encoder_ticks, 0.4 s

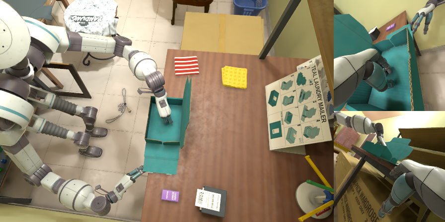R joints 24 21 19 102 98 -62 -75, 625 -324 673, 49 50 -71, 50 51 70, 119, tips 21 -14 152, 30 130 154, 6 130 155. L joints 79 32 -50 103 57 -71 -9, 744 16 784, 9 4 -100, -49 87 -1, 23, tips 21 -37 153, 30 -80 155, 6 -80 154. Torso joints 352. Base. Camera 849 -447 1881, -8 41 -91, 99 12 -3
2318,2284,2269,3208,3160,1346,1200,119,21,-14,152,30,130,154,6,130,155,2950,2407,1480,3224,2693,1240,1943,23,21,-37,153,30,-80,155,6,-80,154,352,0,0,2048

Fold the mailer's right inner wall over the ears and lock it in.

2327,2308,2272,3264,3153,1351,1279,98,21,0,154,30,116,155,6,116,155,2943,2405,1473,3216,2686,1247,1939,30,23,-34,154,31,-88,156,6,-81,155,351,0,0,2048
